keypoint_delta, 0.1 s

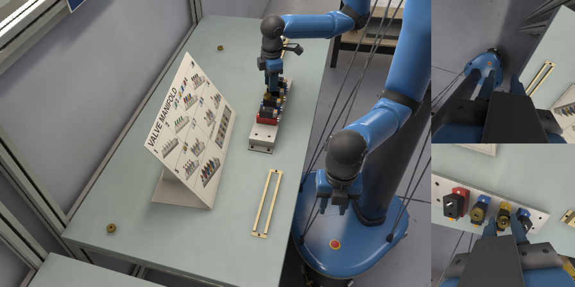R 121 842 1045, 0 100 0, -21 0 98, 33. L 217 813 513, 0 100 0, -99 0 13, 36. Base. Camera 953, -6 73 68, 100 9 0

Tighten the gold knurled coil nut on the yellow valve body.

R500500500522499510478499490 L500500500
